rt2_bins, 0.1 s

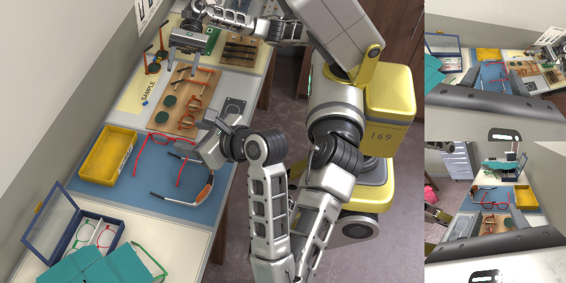R 468 -140 162, 1 94 -34, 98 5 18, 59. L 354 236 322, 76 -42 -50, -43 -90 9, 62. Base. Camera 202 827 1040, 11 -63 -77, -98 -18 1

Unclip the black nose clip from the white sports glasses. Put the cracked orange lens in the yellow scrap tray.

0 122 138 125 121 129 130 197 127 125 118 134 130 115 182 128 128 128
